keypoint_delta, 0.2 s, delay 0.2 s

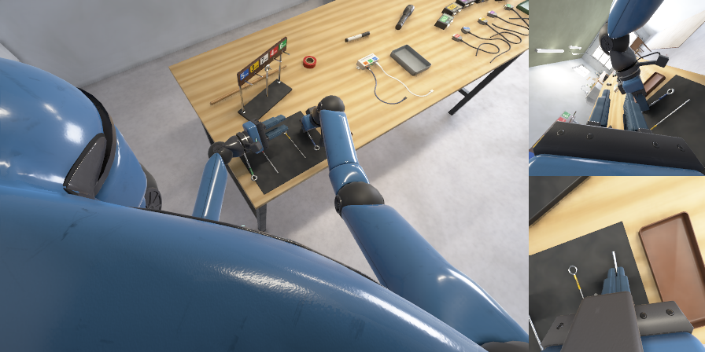R 165 755 552, -15 92 36, 92 0 39, 3. L 57 619 469, 86 -1 51, 26 87 -42, 27. Camera 772, 0 91 41, 100 0 0

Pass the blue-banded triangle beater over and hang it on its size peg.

R500452502490499495482502490 L500500500
